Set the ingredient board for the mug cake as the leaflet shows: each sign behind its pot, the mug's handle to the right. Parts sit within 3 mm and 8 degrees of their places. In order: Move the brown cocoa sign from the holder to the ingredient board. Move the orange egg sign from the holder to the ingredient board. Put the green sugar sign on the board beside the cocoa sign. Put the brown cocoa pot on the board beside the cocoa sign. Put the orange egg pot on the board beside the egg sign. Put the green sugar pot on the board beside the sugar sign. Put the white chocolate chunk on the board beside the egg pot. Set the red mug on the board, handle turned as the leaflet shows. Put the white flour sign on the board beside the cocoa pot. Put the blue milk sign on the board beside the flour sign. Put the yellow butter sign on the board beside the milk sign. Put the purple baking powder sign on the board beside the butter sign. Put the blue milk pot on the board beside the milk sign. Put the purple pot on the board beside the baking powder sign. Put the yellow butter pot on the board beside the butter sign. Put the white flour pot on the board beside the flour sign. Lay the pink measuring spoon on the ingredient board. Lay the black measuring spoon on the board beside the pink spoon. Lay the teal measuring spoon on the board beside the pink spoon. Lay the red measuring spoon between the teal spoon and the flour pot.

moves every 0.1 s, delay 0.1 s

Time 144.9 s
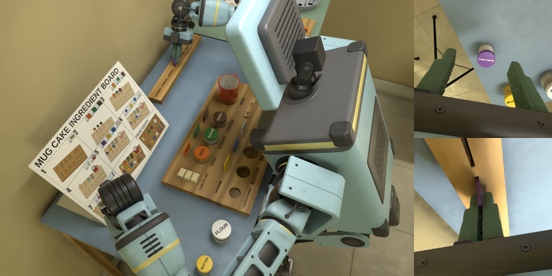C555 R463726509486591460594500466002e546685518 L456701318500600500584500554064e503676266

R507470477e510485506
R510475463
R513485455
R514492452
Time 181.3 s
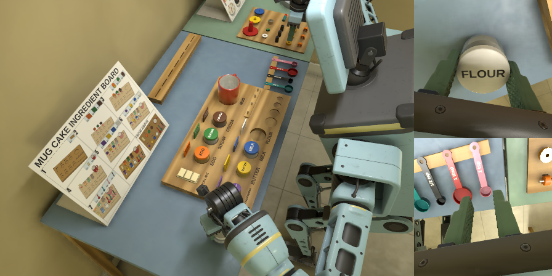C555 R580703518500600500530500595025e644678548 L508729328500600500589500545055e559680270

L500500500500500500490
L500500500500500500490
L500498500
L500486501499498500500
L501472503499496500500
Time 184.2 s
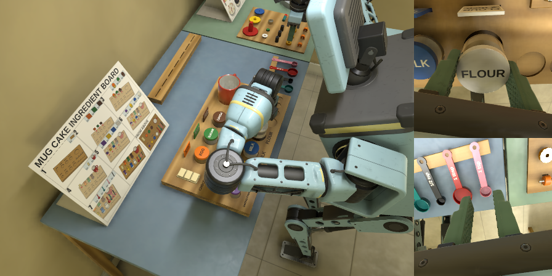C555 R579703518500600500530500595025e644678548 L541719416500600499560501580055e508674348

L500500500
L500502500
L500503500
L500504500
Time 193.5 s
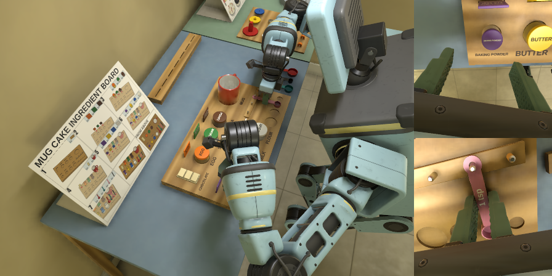C555 R553728455501600501537499593026e580682526 L518701355499600500561501580070e535675286

hold
R500497500
R501487502
R503480507500499500500
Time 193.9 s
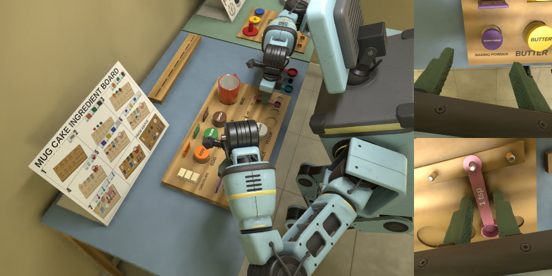C555 R553726456501600501537499593026e580681527 L518701355499600500561501580070e535675286

R510482520
R517489532500498500500
R521498538
R522506540500498500500
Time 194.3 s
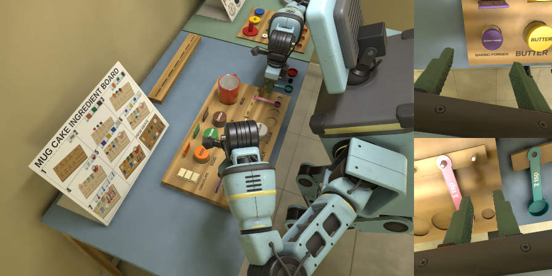C555 R558721466501600500535499594026e588679533 L518701355499600500561500580070e535675286

R522510540e550505524
R521510538500498500500e550502519
R518508534501498500500
R516507529501498499500
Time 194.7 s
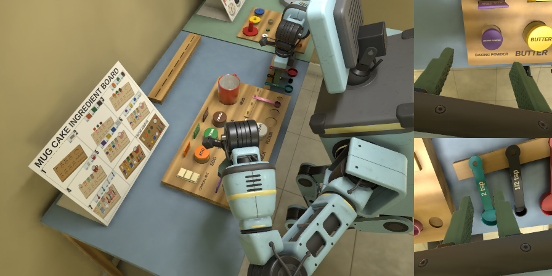C555 R567725483500600500532500595026e610681544 L518701355499600500561500580070e535675286

R512506522500498499500
R508504515
R504502507500499500500
hold
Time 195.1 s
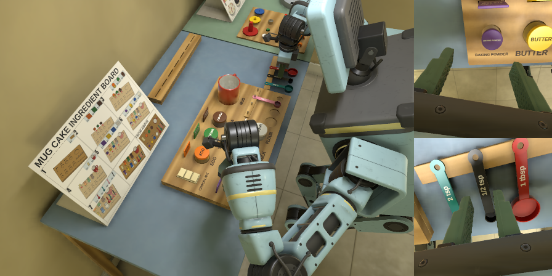C555 R572727492501600500530500595026e623682547 L518701355499600500561500580070e535675286

R499500500
hold
hold
R500508500
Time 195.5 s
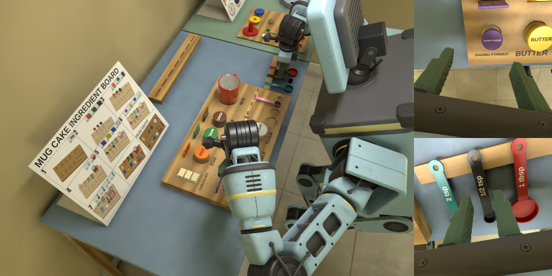C555 R571727492501600500529500596026e624682547 L518701355499600500561501580070e535675286

R500517501
R501518501
R501515501
R500508500
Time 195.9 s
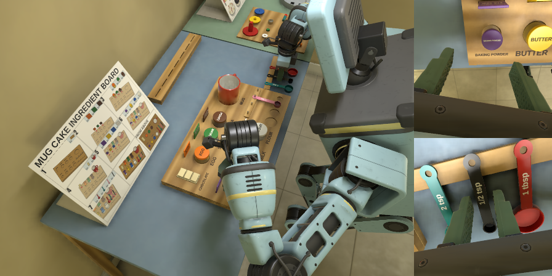C555 R572733492501600500529500596026e625685547 L518701355499600500561501580070e535675286

hold
R500500500
hold
R500500500500500500474
hold
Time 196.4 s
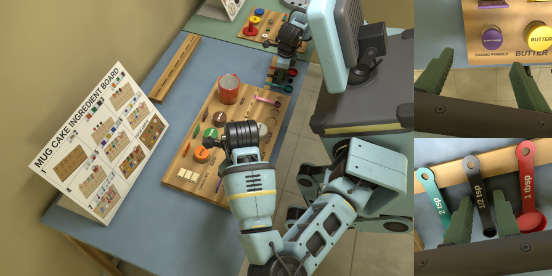C555 R572735492501600500529500596022e625685547 L518701355499600500561501580070e535675286

hold
hold
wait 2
R500499499
R497491495500501500500
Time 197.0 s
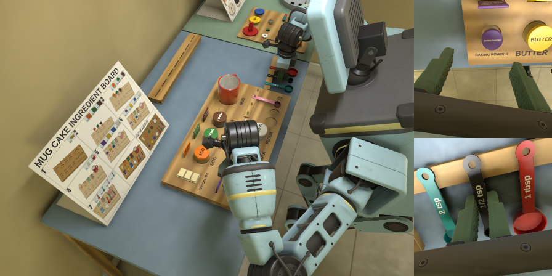C555 R572734492501600500529500596013e625685547 L518701355499600500561501580070e535675286

R493482489
R487479478500502500500e467490494
R482480468500503500500
R479482463500502500500
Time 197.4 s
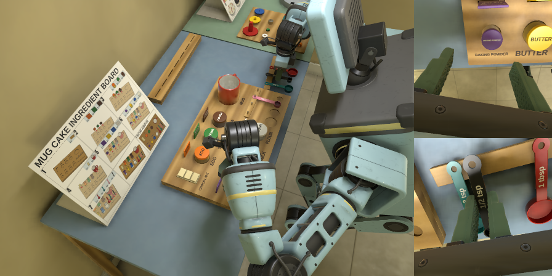C555 R567727485501600500532499595013e617683546 L518701355499600500561501580070e535675286

R479485462500502500500
R481489464500502500500
R483494468499502500500
R488502478499502500500e477498486
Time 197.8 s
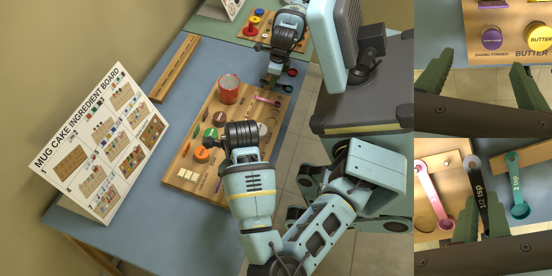C555 R559721469501600501535499594013e595680537 L518701355499600500561501580070e535676286

R492508488500502500500e488501493
R496506495e495502497
R499502498e499501500
hold
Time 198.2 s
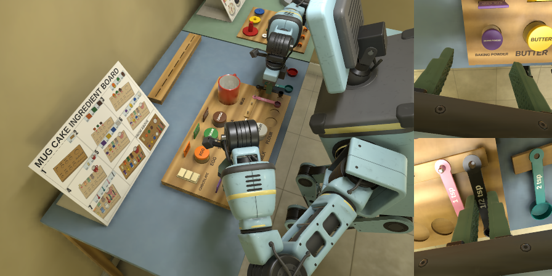C555 R556723464501600500537499593013e588680533 L518701355499600500561501580070e535675286

hold
hold
R500502500
R500504500500501500500
R501506500
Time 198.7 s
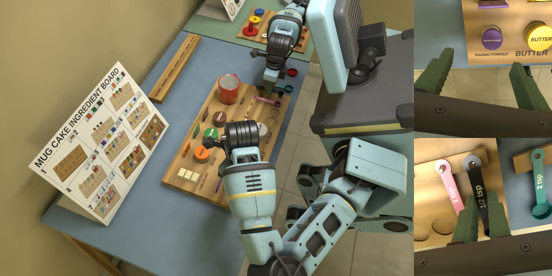C555 R556723464501600500537499593013e588680533 L518701355499600500561501580070e535675286

R500506500
R500506500
R500505500
R500505500
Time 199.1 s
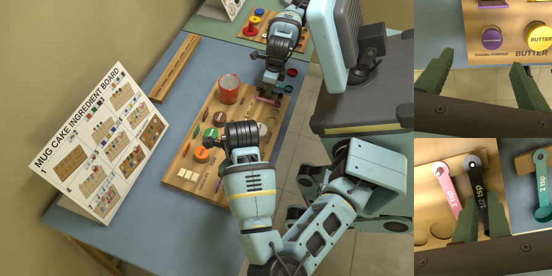C555 R556726464501600500538499593013e588681533 L518701355499600500561501580070e535675286

R500506500
R500506500
R500504500
R500502500
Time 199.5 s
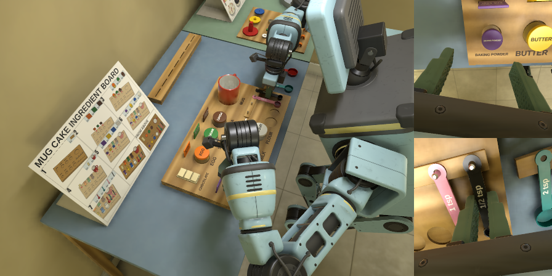C555 R556728464501600500538499593013e588683533 L518701355499600500561501580070e535675286

hold
hold
R500500500
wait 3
R500500500500500500513
hold
hold
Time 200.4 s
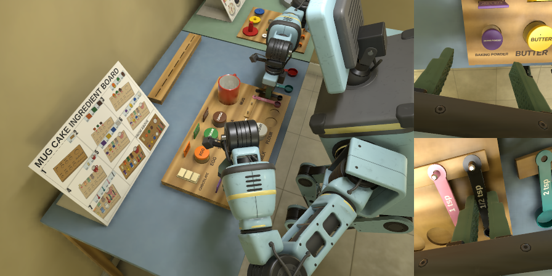C555 R556729464501600500538499593019e588683533 L518701355499600500561501580070e535675286

hold
R500497500
R500486501500499500500
R504479506500498500500
